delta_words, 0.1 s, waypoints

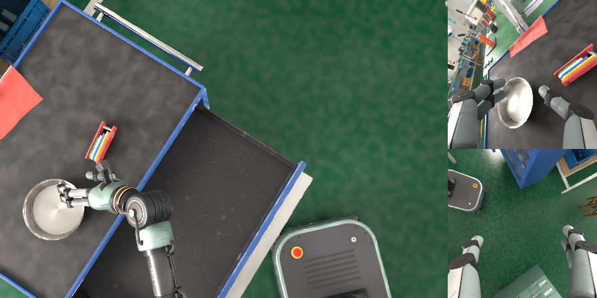R 535 955 378, -36 93 4, -50 -23 84, 126, tips 0 -75 146, 12 74 147, -12 74 147. L -337 1032 48, -79 56 25, 61 65 46, 54, tips 0 36 146, 12 -35 147, -12 -35 147. Camera 2117, -1 99 12, 100 1 0

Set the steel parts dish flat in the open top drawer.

R right 0 tipaway 0 L left 7 down 26 near 6 tipaway 0 close 23t500488500i500512500m500512500
